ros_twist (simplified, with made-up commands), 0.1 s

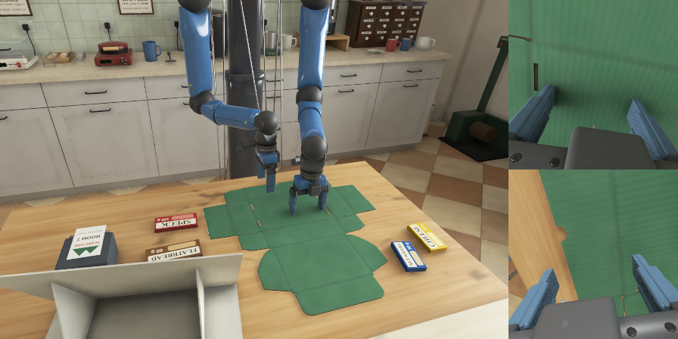R 363 -39 40, 7 0 -100, 100 2 7, 94. L 508 61 15, 1 0 -100, 1 -100 0, 93. Base. Camera 1283 -341 683, -82 23 -52, 26 97 2

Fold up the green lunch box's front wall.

right_twist: {linear: {x: 0.019, y: 0.001, z: -0.109}, angular: {x: 0.00, y: 0.00, z: 0.00}}
right_gripper: {position: 0.094}
left_twist: {linear: {x: 0.000, y: 0.000, z: 0.000}, angular: {x: 0.00, y: 0.00, z: 0.00}}
left_gripper: {position: 0.094}
cmd_vel: {linear: {x: 0.000, y: 0.000}, angular: {z: 0.00}}
